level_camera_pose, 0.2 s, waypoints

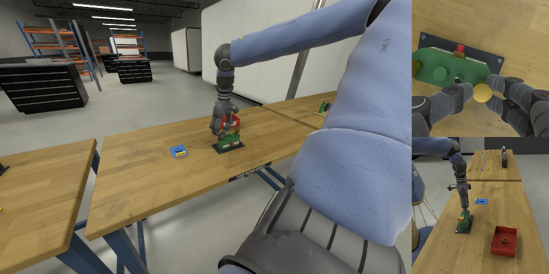R 83 373 656, 0 100 1, -77 1 -64, 15, tips 0 -20 177, 15 18 178, -15 18 177. Camera 477, 0 52 85, 100 0 0
R521593414500600501423501436015t500500500i500500500m500500500

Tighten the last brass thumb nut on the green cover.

R521593414500600500404501473001t500517493i500487496m500489496
